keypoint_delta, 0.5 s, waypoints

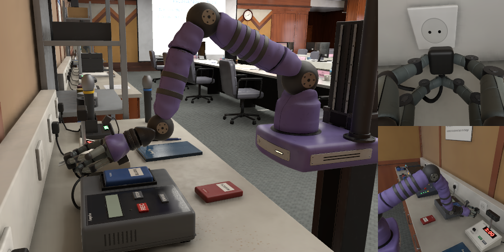R -305 322 875, -90 34 -28, -29 2 96, 28, tips 18 -22 146, 18 23 146, -18 6 142, -18 -5 142. Camera 399, 0 24 97, 100 0 0

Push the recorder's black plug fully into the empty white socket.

R499532492483444511492442482t500542475i500445460m500464471r500535471
